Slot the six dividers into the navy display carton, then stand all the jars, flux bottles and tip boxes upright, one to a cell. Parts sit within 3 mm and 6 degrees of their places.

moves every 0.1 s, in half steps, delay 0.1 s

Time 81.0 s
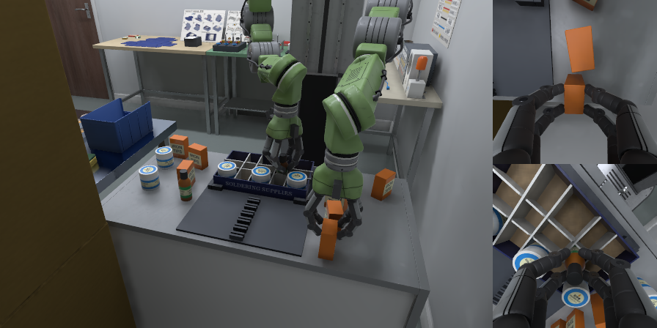C529 R526615451500600499588500548011t519486645i518513645m482510645r482489646e514558528 L544613385500600500596500473026t518520646i518478646m482478646r482520646e576532453

Rt499494501i500506501m500509501r500491501 L500490504
Rt500493501i500507501m500511501r500490501 L500476504
R501490502t500496501i500505501m500508501r500493501 L502456504
R501476502t500499500i500502500m500503500r500498500 L502434504
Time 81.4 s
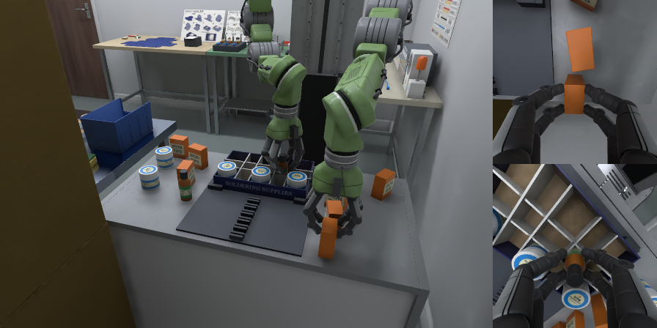C529 R525615451500600499588500548023t518480646i518519646m482518646r482481646e514558528 L544612385500600500596500473026t518520646i518478646m482478646r482520646e576532454

R502458504t500501500 L500420509
R502442504m500499500 L495414518
R496440500 L488426536
R486450498501502502500 L476444559
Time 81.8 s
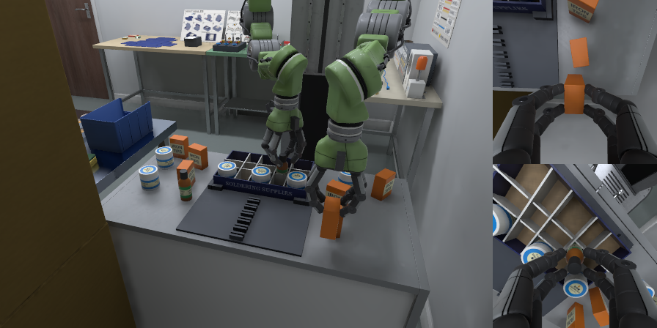C529 R526608451500600499588501548025t518479646i518521646m482521646r482479646e515555528 L544597386500600500596500473026t518520646i518478646m482478646r482520646e577530456

R466466493503504501500t500499500i500501500m500501500r500499500 L467470583
R447478489502506499500 L458484602
R421486481500510500500 L452494618e495528577
R403494476500512500500e489492485 L448502627e497524580
